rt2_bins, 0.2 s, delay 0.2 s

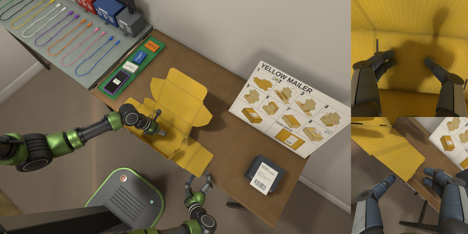R 423 -295 803, 88 29 -38, 47 -68 56, 58, tips 0 -38 145, 12 37 146, -12 37 146. L 488 11 822, 31 4 -95, 0 -100 -5, 64, tips 0 41 145, 12 -40 147, -12 -40 147. Base. Camera 291 -267 1757, 29 24 -93, 59 -80 -2

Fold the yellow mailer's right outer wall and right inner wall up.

0 130 135 158 138 135 129 135 128 128 128 128 128 128 128 128 128 128 128 128 128 128 128 106 128 128 128 128 128 128 128 128 128 128 128 128
